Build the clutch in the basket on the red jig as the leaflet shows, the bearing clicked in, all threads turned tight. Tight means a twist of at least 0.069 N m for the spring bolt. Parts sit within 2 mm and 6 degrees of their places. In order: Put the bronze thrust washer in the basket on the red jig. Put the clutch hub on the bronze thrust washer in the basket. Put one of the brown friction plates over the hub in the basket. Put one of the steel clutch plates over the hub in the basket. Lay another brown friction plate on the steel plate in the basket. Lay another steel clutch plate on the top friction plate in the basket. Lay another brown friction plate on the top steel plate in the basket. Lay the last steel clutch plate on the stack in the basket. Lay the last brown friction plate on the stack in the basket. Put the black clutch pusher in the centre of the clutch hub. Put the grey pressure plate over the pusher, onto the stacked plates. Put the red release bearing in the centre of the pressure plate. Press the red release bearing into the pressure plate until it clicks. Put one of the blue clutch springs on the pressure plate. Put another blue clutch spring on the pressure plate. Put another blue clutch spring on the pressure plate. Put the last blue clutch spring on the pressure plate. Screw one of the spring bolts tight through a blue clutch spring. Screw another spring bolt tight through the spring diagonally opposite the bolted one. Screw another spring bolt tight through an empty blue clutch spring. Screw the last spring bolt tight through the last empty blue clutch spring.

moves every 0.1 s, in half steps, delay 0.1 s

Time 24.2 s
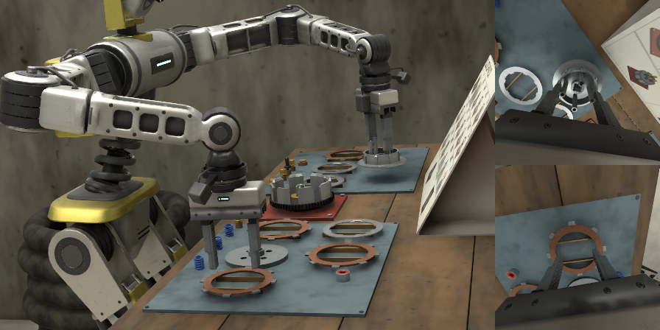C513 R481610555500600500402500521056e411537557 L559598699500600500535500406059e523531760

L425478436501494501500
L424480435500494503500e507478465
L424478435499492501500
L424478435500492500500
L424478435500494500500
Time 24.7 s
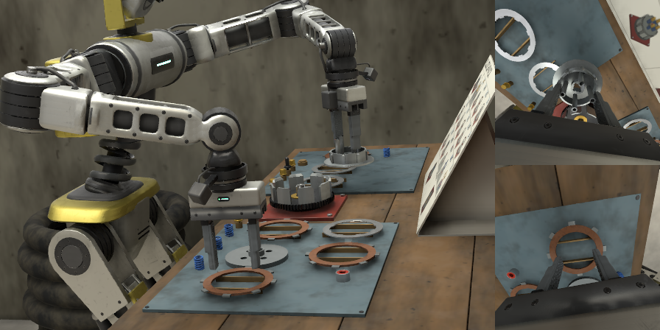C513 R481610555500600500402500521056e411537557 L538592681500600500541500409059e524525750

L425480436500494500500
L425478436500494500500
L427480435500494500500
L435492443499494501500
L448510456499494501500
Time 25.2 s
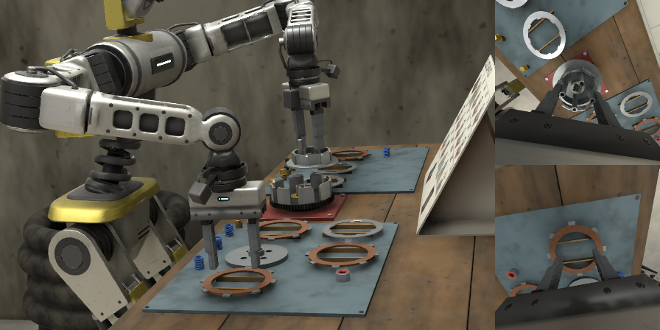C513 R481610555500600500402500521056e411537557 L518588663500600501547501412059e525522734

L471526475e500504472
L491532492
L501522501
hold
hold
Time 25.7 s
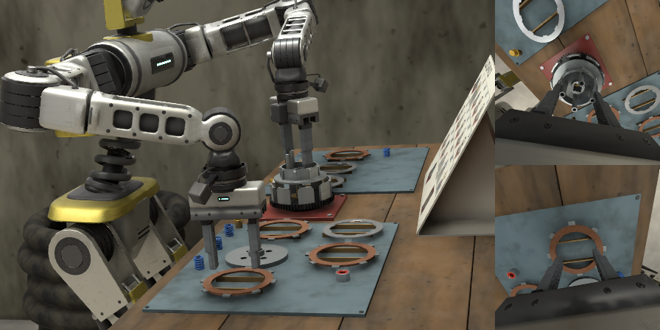C513 R481610555500600500402500521056e411537557 L515594660500600500548500412059e525524730

L500498500
hold
L499500501
L497504500
L499508499
L500510500
L500510500
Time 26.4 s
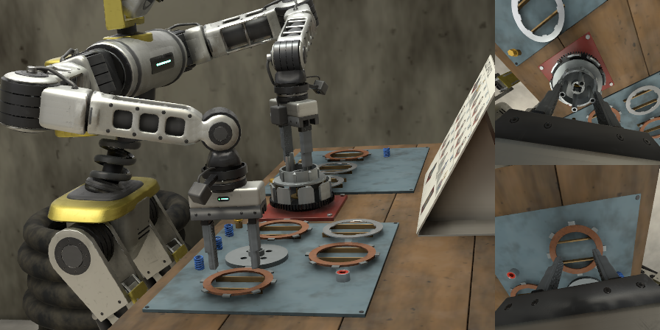C513 R481610555500600500402500521056e411537557 L514595660500600500548500412059e525524729

L500510500499500499500
L500508500
L500508500
L500510500
L500510500
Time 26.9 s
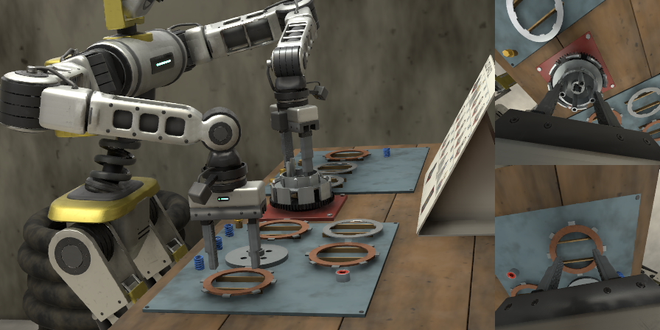C513 R481610555500600500402500521056e411537557 L515598660500600500548500412059e525526729

L500510500
L500510500
L500510500
L500510500
L500510500
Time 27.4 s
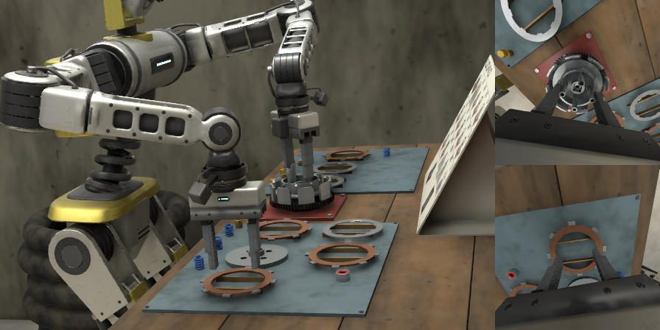C513 R481610555500600500402500521056e411537557 L515602660500600500548500412059e525528729

L499508501
L499504501
hold
hold
R503516500 L500500500500500500511
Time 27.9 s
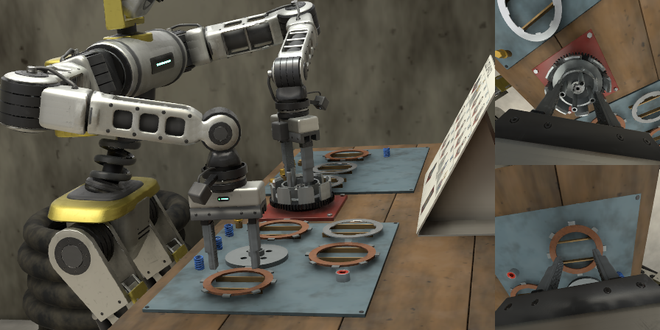C513 R481610555500600500402500521056e411537557 L514603660500600500548500412059e525528729

R506530500
R504532499
R501522499
R500512500
R500504500500500500514
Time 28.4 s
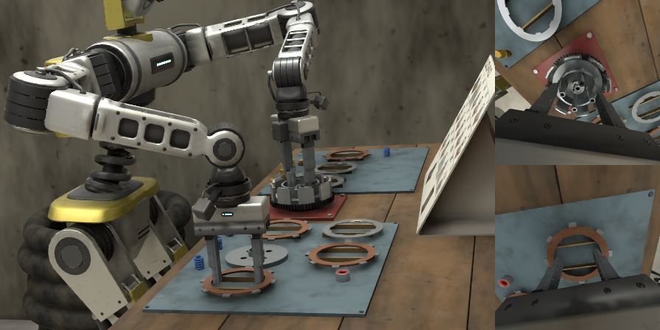C513 R482616555500600500402500521056e414537556 L514603660500600500548499412070e525528729

R500500500500502500500
hold
hold
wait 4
R501478501 L500480500
R502458507 L501458501
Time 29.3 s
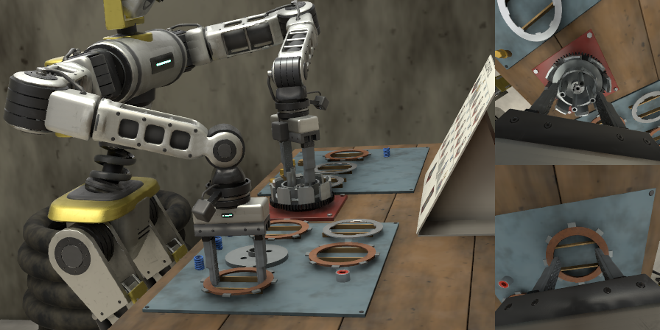C513 R482616555500600500402500522065e414537556 L514603660500600500548500412070e525528729

R509454534 L503446511500496500500
R519462563 L509450528500492500500
R527472587 L522476558500482500500
R530480599 L530506584501472501485
R531484603e557480502 L533520596501470501500e493506593
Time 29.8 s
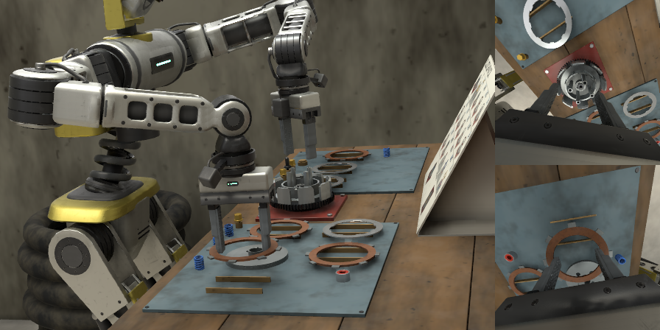C513 R487605571500600500402500522065e419535556 L518592669500600500557499418070e525523743

R531484603e567476506 L531524597500470500500e485502594
R530484601 L534522597500468500500
R530484601 L534522597500468500500
R531484603 L534524597500470500500
R531484603 L531524597501470501500
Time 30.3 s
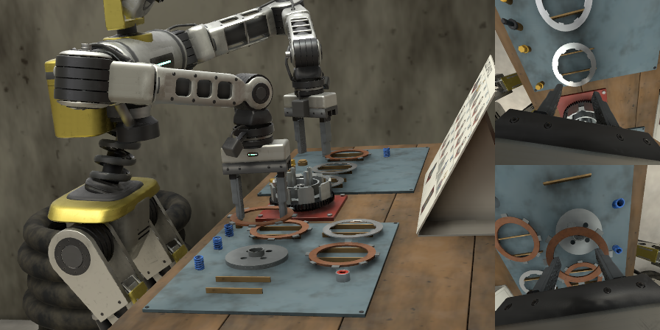C513 R495601599500600500402500522065e440530560 L527599697500600499579499438055e518527769

R530484601e588480538 L531522597503468500500
R530486601e587478545 L533522596501468499500
R531484603e586478555 L533522596500470500500
R531484603 L531524589500472500500
R531484603 L521526562501480499500
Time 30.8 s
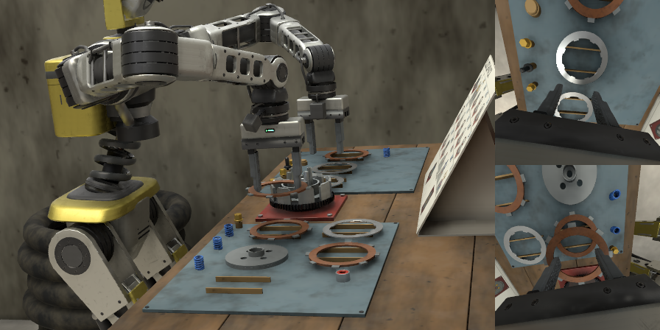C513 R504597628500600500402500522065e464524574 L536605723500600499593500464055e506532788

R531484600 L510528532501490499500
R531484600 L506518511
R530488599
R524506579 L500500500
R518526553 L500500500
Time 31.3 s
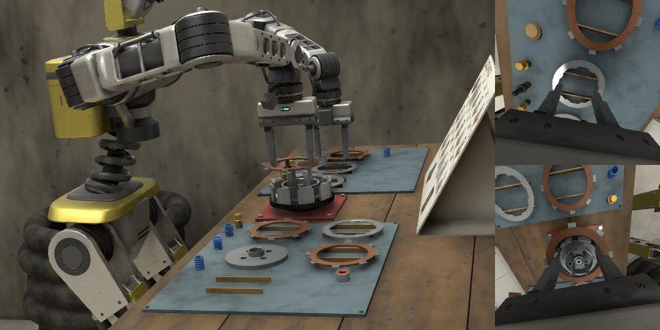C513 R512593655499600500402499522065e482524594 L538610730500600500596500471055e504534790

R509540525
R502542507
R500526500
hold
hold
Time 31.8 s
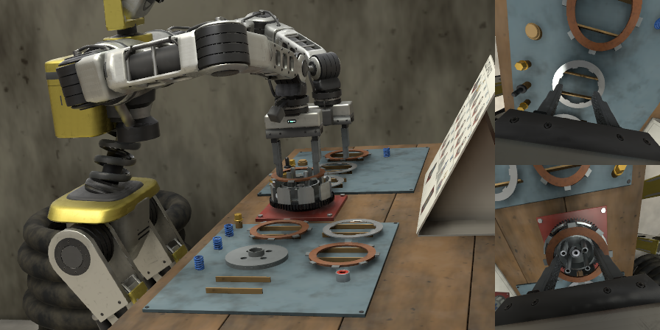C513 R514601660500600500402500522065e484528597 L538610730501600500596499470055e504534790

hold
R501500499
R503502500500498500500
R503506500
R501508501e501494504
R500508500e501496504
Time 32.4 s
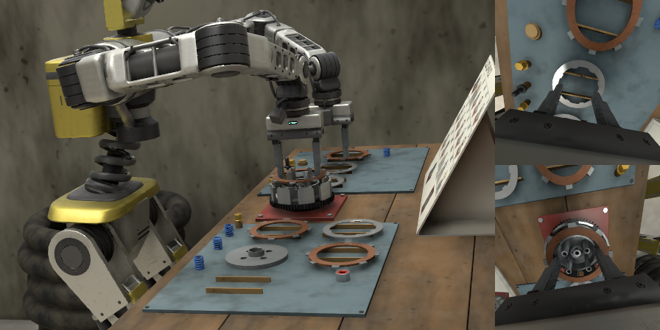C513 R515603660500600500402500521065e485528598 L538610730501600500596499470055e504534790

R500508500
R500510500
R500508500
hold
R500502500
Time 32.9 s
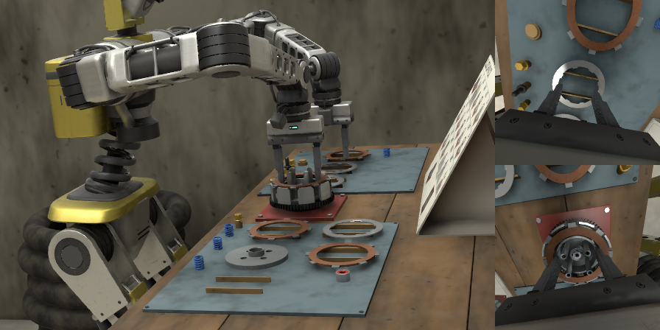C513 R515605660500600500402500521065e485529598 L538610730501600500596499470055e504534790

R500500500500500500492
R500500500
hold
hold
hold
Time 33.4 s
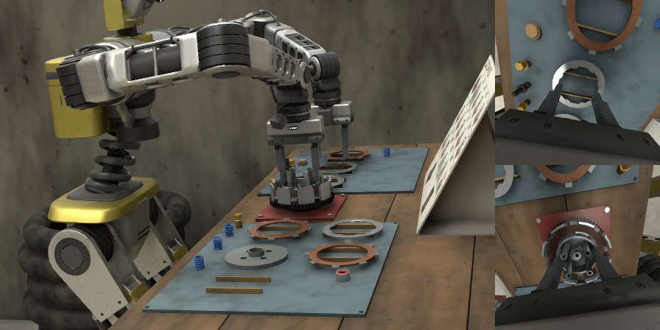C513 R515605660500600500402500521057e485529598 L538610730501600500596499470055e504534790

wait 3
L501516499
L504530499
L504530499e510500490
L501522499
L500510500
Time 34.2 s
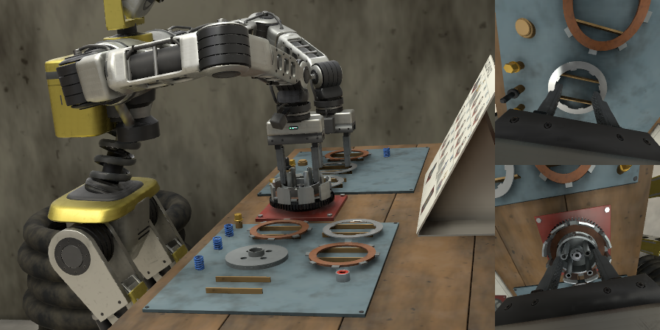C513 R515605660500600500402500521057e485529598 L539615730501600500596499470055e506534788

L499504501500500500515
hold
L500500500500502500500
hold
hold
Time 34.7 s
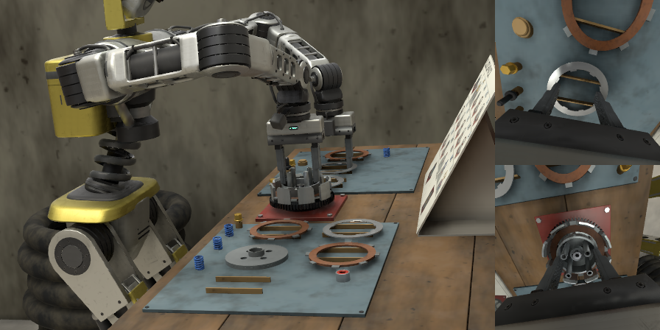C513 R515605660500600500402500521057e485529598 L539616730501600500595499470064e506535788

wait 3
R500478500 L500480500
R500456497 L500460497
R501442490 L493450479
R502444477 L485452458
R506470445500502500500 L478462434
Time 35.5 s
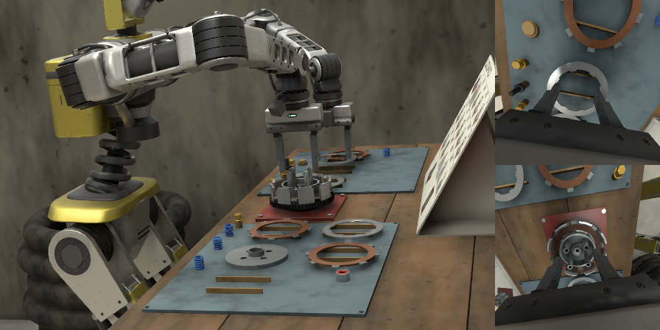C513 R515595659500600500402500521057e482523595 L538608727501600500595499470064e506532787

R510500412 L470472416
R511516397500504500500 L467478407e546476433
R512520395 L467480407
R512520395500502500500 L467480407
R512520395 L467480407499498501500
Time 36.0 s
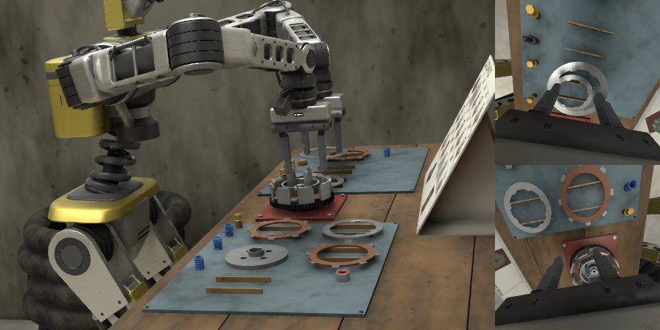C513 R518596634500600501403500523057e470526579 L530600703501600500595499470064e518526769

R511518397500504500500e460510461 L467478407
R513518398e458504465 L467478407
R514518397499504499500e464512471 L467480407
R514518397e468516475 L469480409
R511518397499502501500 L469480409
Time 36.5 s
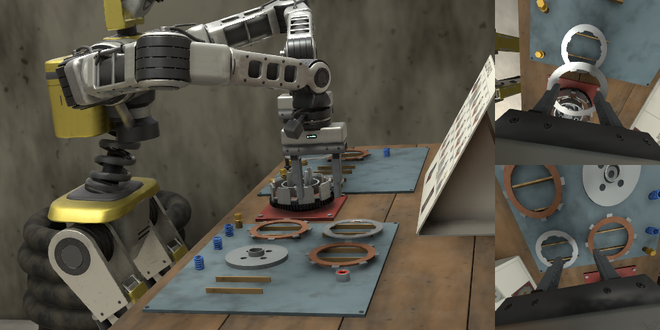C513 R521601605500600501403500526057e459530569 L520594677500600500596500471064e524522744

R511520397499504501500 L469484414
R513518398 L478510440
R511520405499502499500 L488536466
R509524433499502499500 L497546486
R505526463500502500500 L499540496
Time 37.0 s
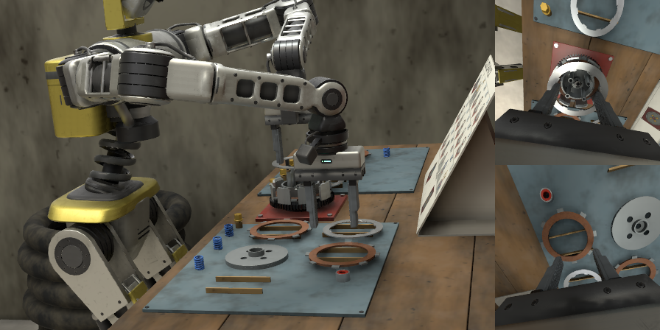C513 R524607578500600500404500529057e455535566 L514597660500600500596500470064e525526729

R503516486 L500522500
hold
L501500501
hold
hold
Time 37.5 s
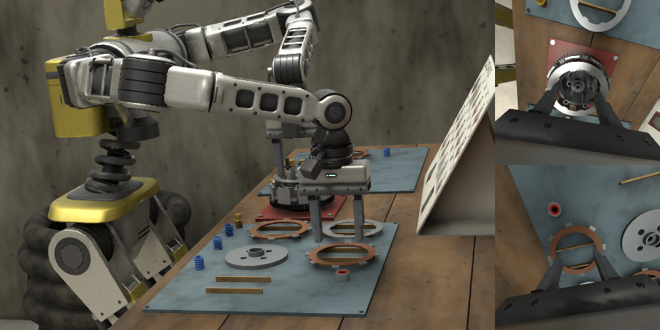C513 R525610575500600500404500529057e456536566 L515602660500600500596500470064e525527729

hold
L500502500
L500504500500498500500
L500508500e498496493
L499510499
L499510499
L500510500
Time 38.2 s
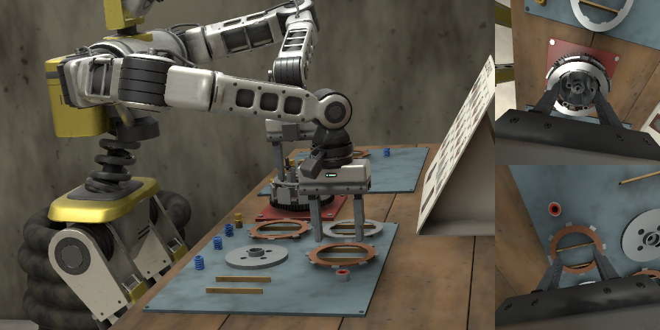C513 R525609575500600500404500529057e456536566 L514603660500600500596500471064e525527728

hold
hold
L500500500500500500493
hold
hold
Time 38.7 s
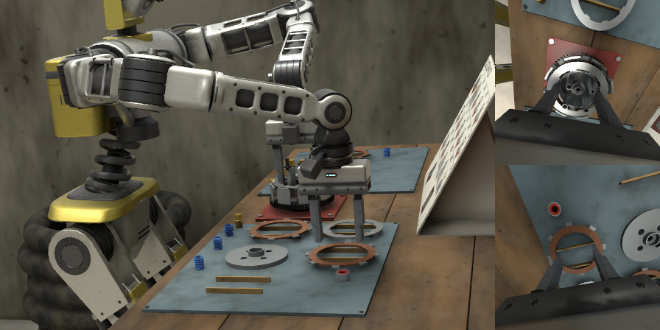C513 R525609575500600500404500529057e456536566 L514604660500600500596500471057e525528728

hold
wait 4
L503494500
L503488500500500500529
hold
hold
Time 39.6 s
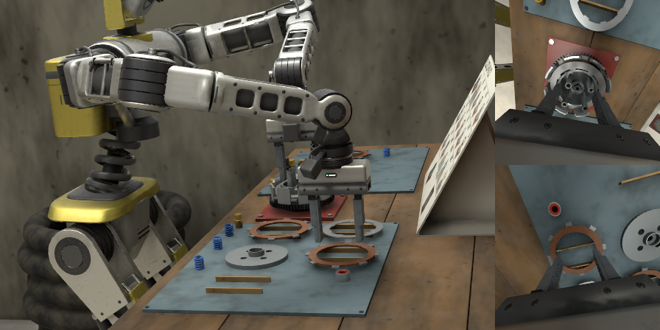C513 R525609575500600500404500529057e456536566 L515603660500600500596500471086e525527728

L500500500
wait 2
L500500500500498500500
L500500500500488500500
L500500500500476500500
L500500500500462500500
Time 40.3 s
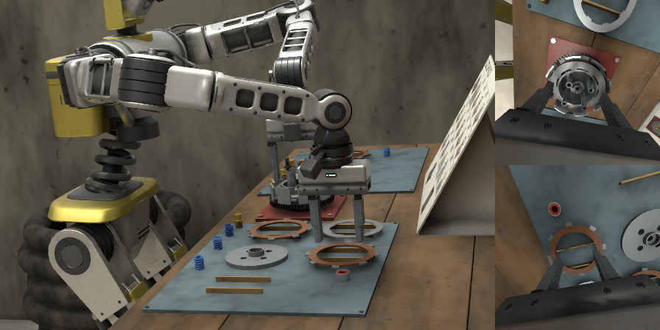C513 R525609575500600500404500529057e456536566 L515603660500600500598500480086e525527728

L500500500500450500500
L500500500500444500500
L500500500500444500500
L500500500500444500500
L500500500500448500500
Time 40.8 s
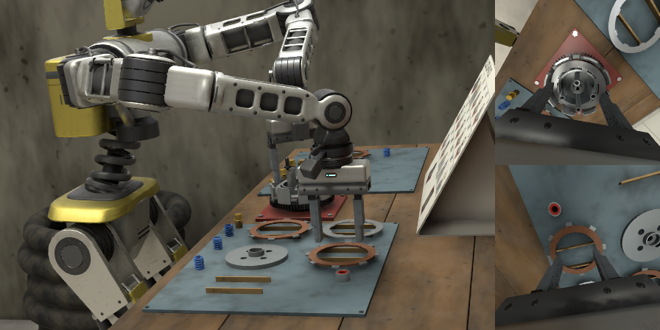C513 R525609575500600500404500529057e456536566 L515603660500600500595500531086e525526728

L500500500500458500500
L500500500500472500500
L500500500500486500500
hold
hold
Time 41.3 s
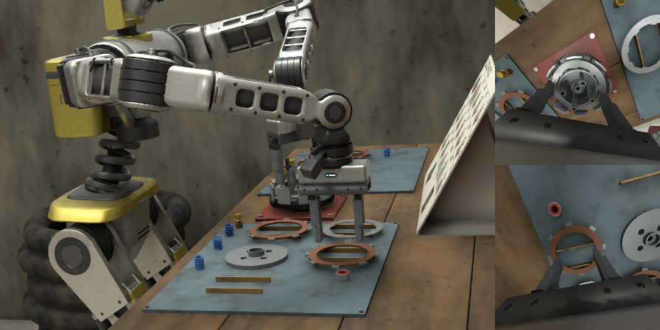C513 R525609575500600500404500529057e456536566 L515603660500600500585500552086e525526728

hold
L500504500
L500508500
L500510500
L500512500
L500512500
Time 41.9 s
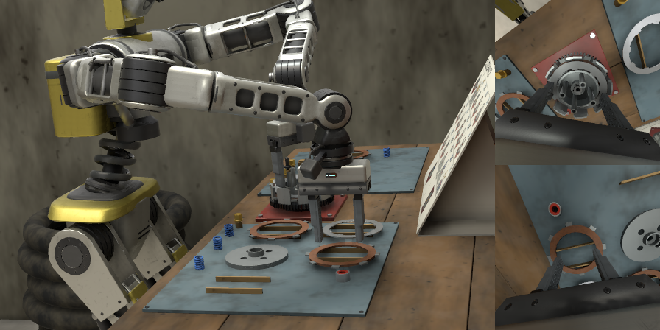C513 R525609575500600500404500529057e456536566 L515605660500600500585500552086e525527728

L500510500
L500510500
L500510500
L500510500
L500510500
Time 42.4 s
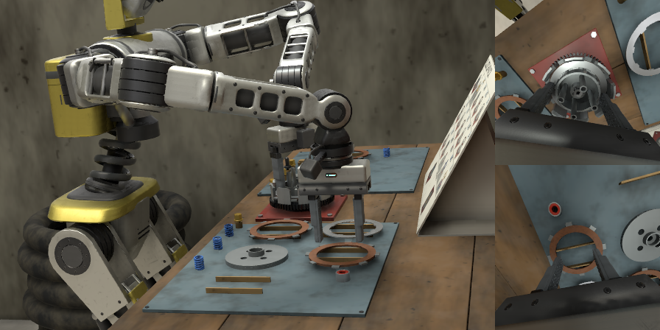C513 R525609575500600500404500529057e456536566 L515608660500600500585500552086e525528727

hold
hold
hold
R503516500
R506532500
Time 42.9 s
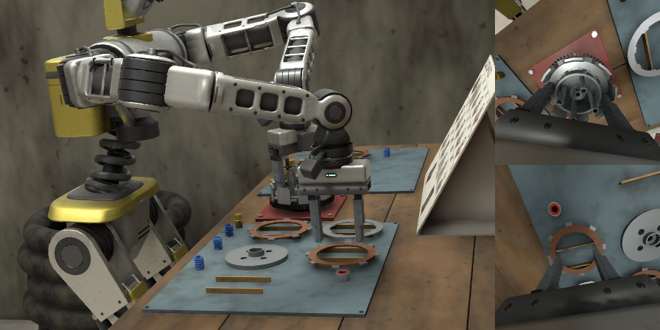C513 R525611575500600500404500529057e456536566 L515609660500600500585500552086e525529727

R506532500
R503522500
R500510500
R499504501500500500513
hold
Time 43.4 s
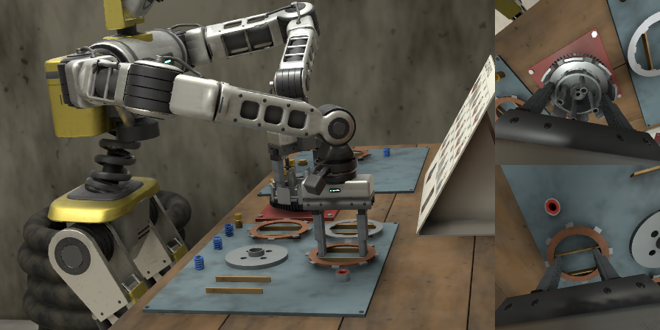C513 R526616575500600500404500529065e457539567 L515609660500600500585500552086e525529727

R500500500500502500500
hold
hold
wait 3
R500482500 L500480500e497482500
R499462504 L500458500
